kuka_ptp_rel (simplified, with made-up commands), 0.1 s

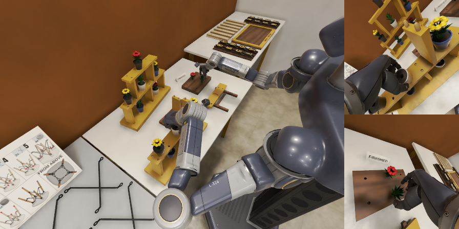R joints 54 54 -62 67 18 -70 50, 600 -468 85, 2 -3 -100, 71 -71 3, 36, tips 15 12 124, 15 82 126, 6 43 74, -10 40 66, -21 39 59. L joints 47 78 -85 116 53 -77 53, 464 113 201, -2 0 -100, -96 26 1, 25, tips 15 -18 124, 15 -71 125, 6 -45 63, -10 -43 56, -22 -42 51. Torso joints 520. Base. Camera 202 530 846, 37 -55 -74, -84 -54 -2

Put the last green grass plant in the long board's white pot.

R: PTP_REL {A1 0.08, A2 -0.24, A3 -0.04, A4 -0.15, A5 -0.16, A6 0.32, A7 -0.03}
R: GRIP(30.1)
R: SET_thumb({thumb_x -0.1, thumb_y 1.4, thumb_z 0.0})
R: SET_index({index_x 0.0, index_y -1.9, index_z 0.0})
L: GRIP(9.4)
